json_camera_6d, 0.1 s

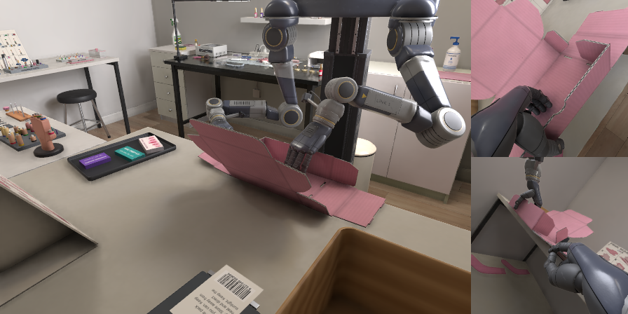R -20 -13 1137, 15 98 -16, 16 -19 -97, 0, tips 33 78 95, 29 109 121, 6 40 64, -10 37 59, -22 38 55. L 190 35 908, 8 88 47, 85 -31 43, 60, tips 15 -10 124, 21 -85 125, 3 -84 125, -12 -85 122, -27 -87 109. Base. Camera 1242, -2 -89 -45
{"right": {"position": [-0.020, -0.013, 1.137], "rotation": [0.976, -0.118, 0.183, 0.159, -0.187, -0.969], "gripper": 0.000, "thumb": [0.033, 0.078, 0.095], "index": [0.029, 0.109, 0.121], "middle": [0.006, 0.040, 0.064], "ring": [-0.010, 0.037, 0.059], "little": [-0.022, 0.038, 0.055]}, "left": {"position": [0.190, 0.035, 0.908], "rotation": [-0.521, -0.369, 0.770, 0.850, -0.308, 0.427], "gripper": 0.060, "thumb": [0.015, -0.010, 0.124], "index": [0.021, -0.085, 0.125], "middle": [0.003, -0.084, 0.125], "ring": [-0.012, -0.085, 0.122], "little": [-0.027, -0.087, 0.109]}, "base": [0.000, 0.000, 0.000]}

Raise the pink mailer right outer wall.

{"right": {"position": [-0.018, -0.033, 1.114], "rotation": [0.961, -0.145, 0.237, 0.221, -0.118, -0.968], "gripper": 0.000, "thumb": [0.033, 0.079, 0.094], "index": [0.029, 0.110, 0.121], "middle": [0.006, 0.039, 0.064], "ring": [-0.010, 0.038, 0.059], "little": [-0.022, 0.038, 0.055]}, "left": {"position": [0.192, 0.039, 0.912], "rotation": [-0.521, -0.371, 0.769, 0.848, -0.328, 0.416], "gripper": 0.059, "thumb": [0.015, -0.010, 0.124], "index": [0.021, -0.084, 0.125], "middle": [0.004, -0.082, 0.125], "ring": [-0.012, -0.085, 0.122], "little": [-0.027, -0.087, 0.109]}, "base": [0.000, 0.000, 0.000]}
